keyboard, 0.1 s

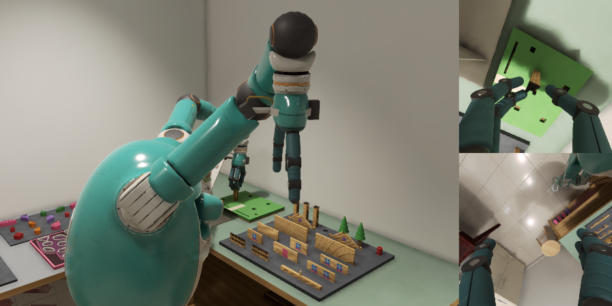R 100 264 748, 0 100 0, -1 0 100, 126, tips 0 -75 146, 12 74 147, -12 74 147. L 36 702 1889, -6 100 -4, 43 7 90, 31, tips 0 24 145, 12 -27 147, -12 -21 146. Base. Camera 789, 0 28 96, 100 0 0

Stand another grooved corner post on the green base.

L> z3
